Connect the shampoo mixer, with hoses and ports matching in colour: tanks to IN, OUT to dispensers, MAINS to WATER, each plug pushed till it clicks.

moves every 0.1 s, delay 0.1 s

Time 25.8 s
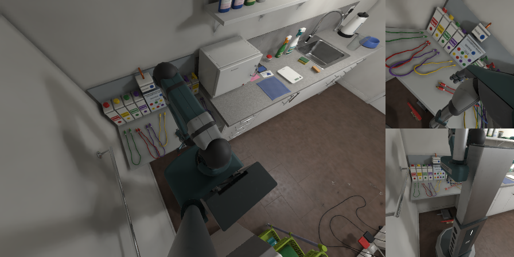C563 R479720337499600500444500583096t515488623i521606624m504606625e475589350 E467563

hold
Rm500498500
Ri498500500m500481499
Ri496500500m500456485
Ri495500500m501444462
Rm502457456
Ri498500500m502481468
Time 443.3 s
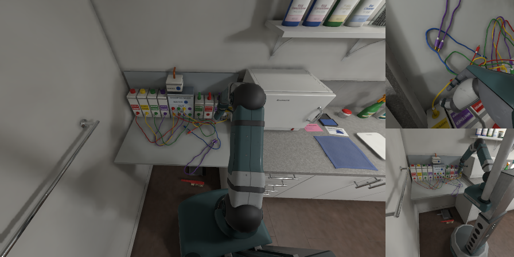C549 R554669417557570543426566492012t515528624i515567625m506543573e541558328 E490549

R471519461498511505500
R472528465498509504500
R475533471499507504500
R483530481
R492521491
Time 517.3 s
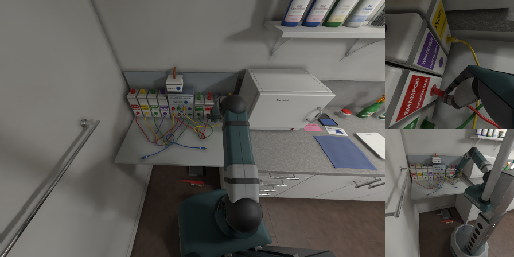C549 R533690444447555564570571497000t512537624i516557626m506544564e539581345 E490549

R497495516t502501500m500499504
R497496514502499500500i501492498m500500504
R496497512
R496499512m500500502
R497500513
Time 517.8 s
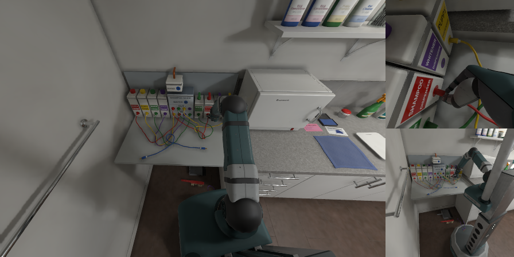C549 R533689445447555564570571497000t514539624i515559627m506544569e539582346 E490549

Rm500500501
R497498512t501500500i501492498m500500501
R497498511m500500501
R498500503t501498500i501496499m500500502
R499502495502500500500t501494500i500502499m500500502
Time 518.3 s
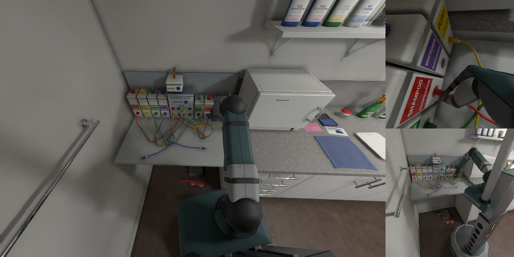C549 R533690445447555564570571497000t514538624i515559627m506544571e539582345 E490549

R500502494t501491500i500506498m500500502
R500501494501500500500t500492500i499508498m500500502
R500499496i499506499
R500500497
R499501498
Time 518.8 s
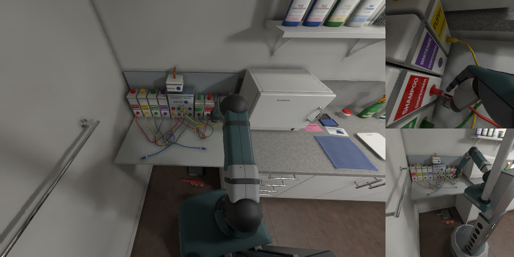C549 R533690442447554566570571499009t515529624i515564625m506544574e539580344 E490549

hold
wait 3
Rt500499500i500502500
hold
R502495497
R506488492500501500500
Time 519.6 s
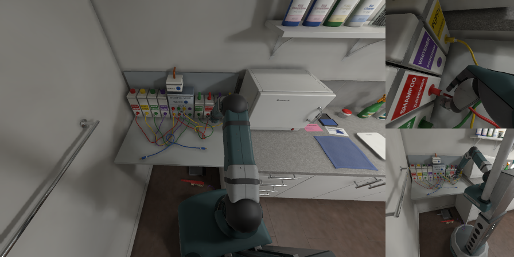C549 R533690441447554566570571499011t515528624i515566625m506544574e539579344 E490549

R508479483
R508472472499499499500
R505470463497497497500
R502472458497495497500
R499475457496494496500
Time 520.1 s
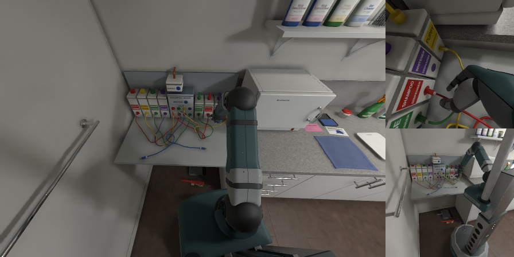C549 R537678428447556564572569498012t515528624i515566625m506544574e541562332 E490549

R497477456496493496500
R496479455496492496500
R495479454496492496500
R494480454496491496500
R493481455496491496500
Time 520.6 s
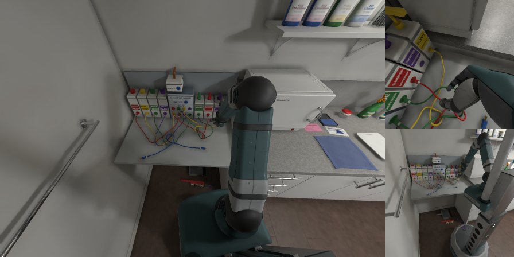C549 R536667405444563553576565504012t515528624i515566625m506544574e540547315 E490549

R492481454496491496500
R492481454496491497500
R492481454496492497500
R492482454496493498500
R492484461497494498500
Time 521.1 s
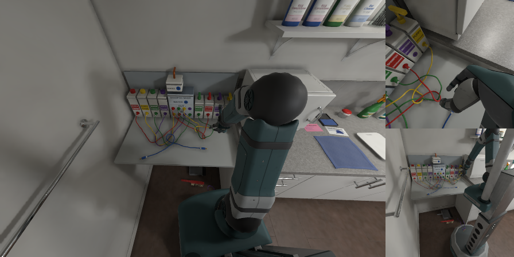C549 R533658383441569542579561511012t515528624i515566625m506544574e540538298 E490549

R494487472
R496492484
hold
R499499499
hold
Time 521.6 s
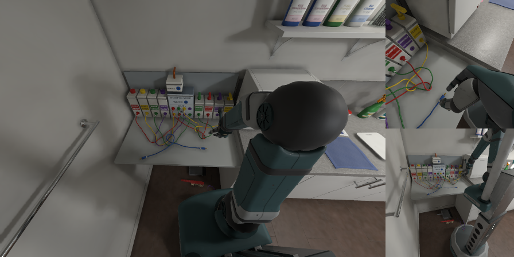C549 R531653370440571537579560514012t515528624i515566625m506544574e539534284 E490549

hold
hold
E504500
E516501
E536503
E560505
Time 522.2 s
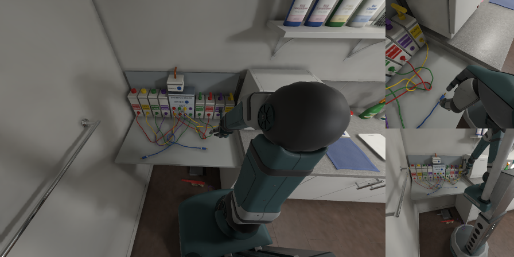C550 R533653369441571538579560512012t515528624i515566625m506544574e540534283 E491549

E584507
E608509
E629511
E648512
E663514
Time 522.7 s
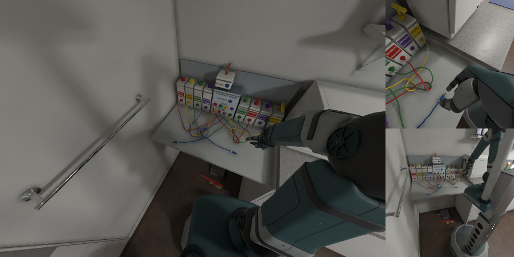C552 R589652343462571560577560478012t515528624i515566625m506544574e559533263 E516551

E675515
E684515
E689516
E690516
E688516
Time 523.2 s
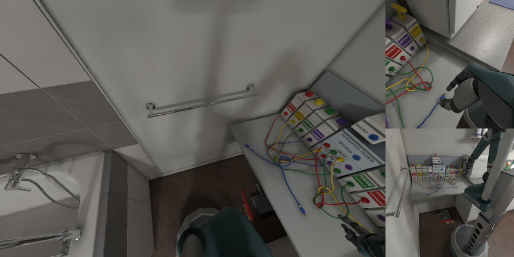C556 R645651232524571566530560425012t515528624i515566625m506544574e562532206 E568556

E682515
E672514
E658513
E642512
E622510
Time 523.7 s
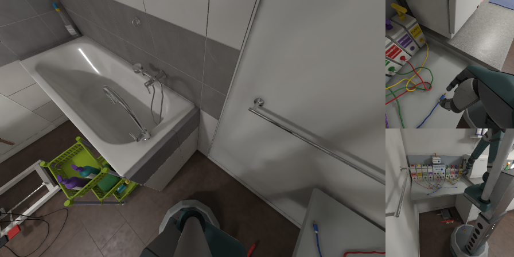C561 R577649112569571514452560436012t515528624i515566625m506544574e512530168 E627561

E600508
E576506
E551504
hold
hold
